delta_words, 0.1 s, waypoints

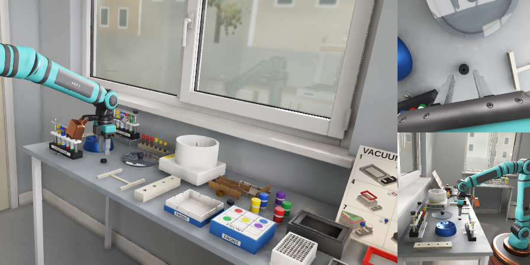R -361 475 1315, 0 100 0, 69 0 -72, 40. Camera 533, 3 26 97, 99 -10 0

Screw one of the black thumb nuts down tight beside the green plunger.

R down 33
